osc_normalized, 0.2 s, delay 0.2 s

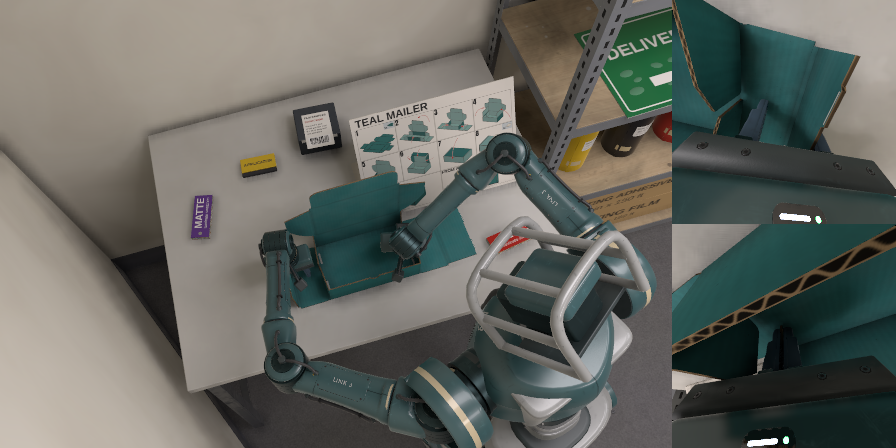R 467 -35 818, 36 -26 -89, 59 81 1, 2. L 558 236 818, -3 -9 -100, 37 92 -9, 44. Base. Camera -62 430 2324, 40 -21 -89, -60 -80 -8

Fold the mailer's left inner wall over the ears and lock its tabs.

[0.000, 0.000, 0.000, 0.000, 0.000, 0.000, 1.00, -0.018, -0.033, 0.026, 0.000, 0.000, 0.000, 0.21, 0.000, 0.000, 0.000]
